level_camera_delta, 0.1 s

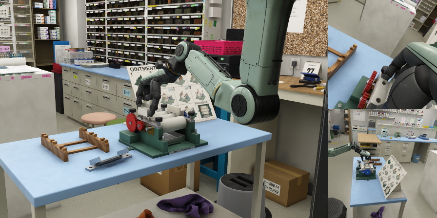R -63 276 1225, -23 97 -4, -61 -12 79, 35, tips 21 18 149, 19 91 150, 8 54 76, -13 52 67. Base. Camera 420, 0 22 98, 100 -2 0

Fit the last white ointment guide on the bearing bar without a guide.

R501501500501499496485t501527495i504474495m500499501r500500500 B500500500
